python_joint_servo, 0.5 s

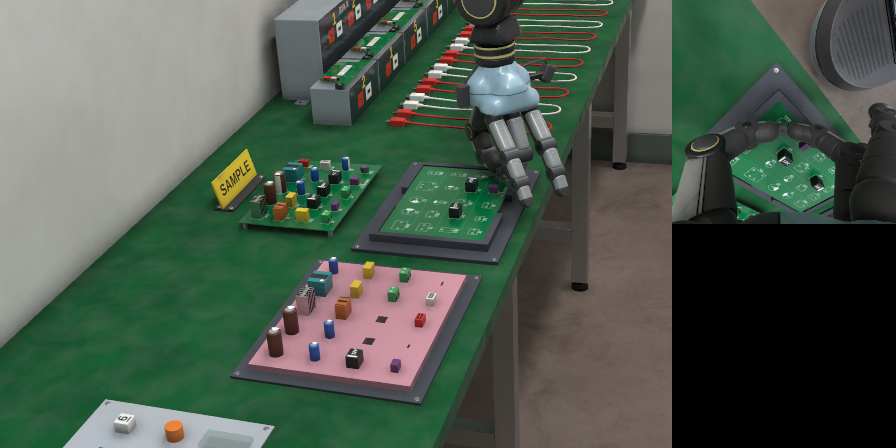R joints 19 34 9 127 -11 23 -147, 546 -94 15, -5 2 -100, -83 56 5, 10, tips 0 -19 157, 30 113 166, 0 14 160, -30 114 166. Torso joints 474. Camera -110 1329 736, 50 -74 -45, -85 -52 -9
arm.servo_j([0.336, 0.598, 0.158, 2.210, -0.198, 0.395, -2.567])
arm.gripper.move(0.010)
arm.move_thumb(0.000, -0.019, 0.157)
arm.move_index(0.030, 0.113, 0.166)
arm.move_middle(0.000, 0.014, 0.160)
arm.move_ring(-0.030, 0.114, 0.166)
torso.move(0.474)

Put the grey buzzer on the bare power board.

arm.servo_j([0.341, 0.602, 0.159, 2.213, -0.199, 0.380, -2.570])
arm.gripper.move(0.007)
arm.move_thumb(0.000, -0.018, 0.157)
arm.move_middle(0.000, 0.012, 0.160)
arm.move_ring(-0.030, 0.114, 0.165)
